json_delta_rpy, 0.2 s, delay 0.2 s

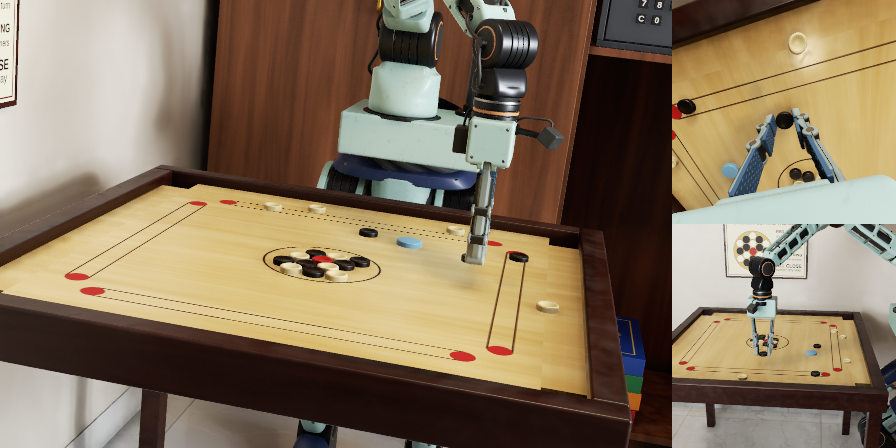R 569 204 60, 0 1 -100, 100 1 0, 29. Base. Camera 1981 273 428, -95 -18 -25, -22 97 11

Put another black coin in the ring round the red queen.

{"arm": {"position": {"x": 11.2, "y": -40.0, "z": -4.6}, "grip": 0.17}}
